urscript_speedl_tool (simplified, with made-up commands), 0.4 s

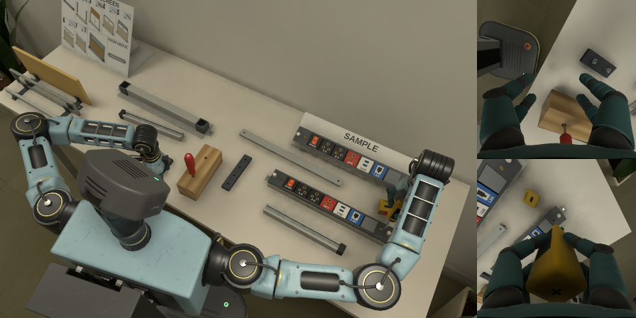R 422 958 446, -1 100 0, 29 0 -96, 18, tips 19 -18 129, 19 17 130, -19 16 130, -19 -18 129. L -301 1092 637, -1 100 0, 3 0 100, 66, tips 19 41 131, 19 -41 131, -19 -41 131, -19 41 131. Base. Camera 1902, -3 84 54, 100 3 0

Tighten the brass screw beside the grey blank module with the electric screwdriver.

right: speedl(in_tool([0.000, -0.010, 0.008, -0.02, 0.02, 0.00]), a=5)
right: rq_move(248)
right: set_thumb([0.000, 0.000, 0.000])
right: set_index([0.000, 0.000, 0.000])
right: set_middle([0.003, 0.000, 0.000])
right: set_ring([0.000, 0.000, 0.000])
left: speedl(in_tool([0.000, 0.000, 0.000, 0.00, 0.00, 0.00]), a=5)
left: rq_move(103)
left: set_thumb([0.000, 0.000, 0.000])
left: set_index([0.000, 0.000, 0.000])
left: set_middle([0.000, 0.000, 0.000])
left: set_ring([0.000, 0.000, 0.000])
set_base([0.000, 0.000, 0.000])
